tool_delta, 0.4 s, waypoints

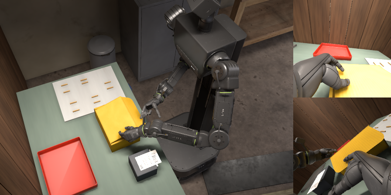R 58 1445 898, 5 12 -99, -100 5 -5, 61, tips 12 -11 103, 13 89 104, 6 37 62, -8 34 56, -18 33 50. L -81 1419 799, -47 66 59, 78 0 63, 14, tips 13 -21 105, 13 -58 105, 6 -37 62, -9 -34 55, -18 -33 50. Base. Camera 1547, 2 82 58, 100 -3 0

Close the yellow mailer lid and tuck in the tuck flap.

R500500498500499500499t500501501i499501500m500500500r500500500l501500499 L501502500500500500501t499500500i500500500m500501500r500500501l500500499 B498501501
